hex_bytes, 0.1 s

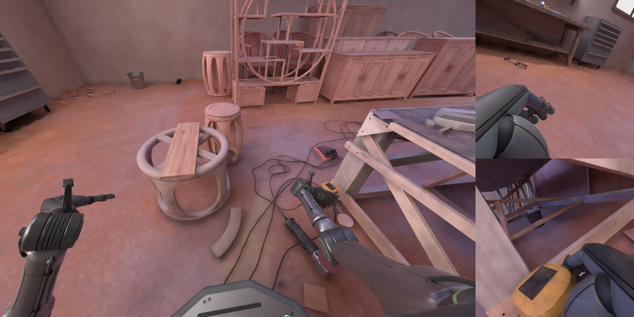R 534 755 610, 54 57 61, 75 0 -66, 64, tips 16 15 148, 24 98 149, 4 96 149, -14 98 144, -33 92 130. L -515 450 340, -6 62 78, 100 2 6, 114, tips 18 13 147, 25 -124 148, 5 -124 149, -15 -125 145, -33 -123 122. Camera 898, 0 63 78, 100 0 0

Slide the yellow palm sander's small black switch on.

800801800800800800910800800800800800800800800800800800800800800800800801800800800800000800800800800800800800800800800800800800800800
